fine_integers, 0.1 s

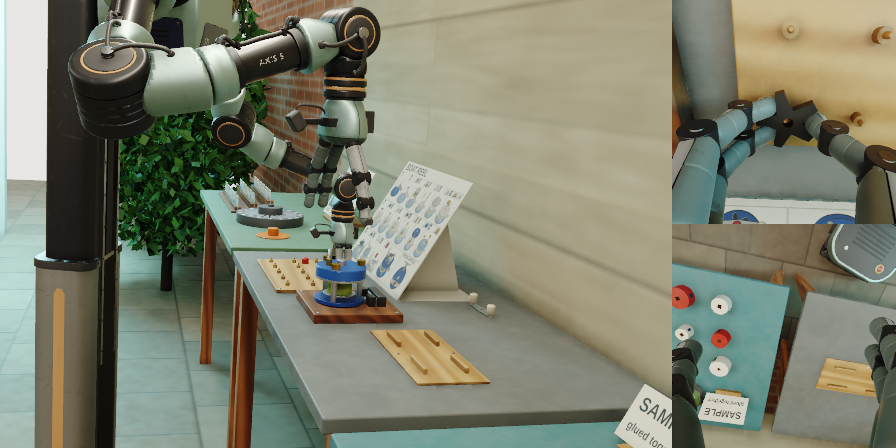R 384 -371 349, 3 0 -100, -50 87 -1, 126, tips 0 -75 146, 12 74 147, -12 74 147. L 376 491 31, 0 0 -100, -28 96 0, 22, tips 0 25 146, 12 -14 148, -12 -13 148. Base. Camera 407 -1477 519, -2 98 -18, 100 4 7
38362,-37056,34883,-8086,30093,-66,12610,0,-7494,14556,1152,7369,14672,-1151,7369,14671,37557,49134,3122,-4388,31092,-36,2155,0,2516,14607,1151,-1382,14762,-1152,-1315,14811,0,0,0

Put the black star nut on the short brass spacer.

38351,-36993,34910,-8085,30091,-72,12610,0,-7487,14559,1151,7361,14675,-1152,7361,14675,37518,49244,3052,-4391,31101,-21,527,0,1559,14253,1151,-477,14418,-1152,-625,14453,1,9,3
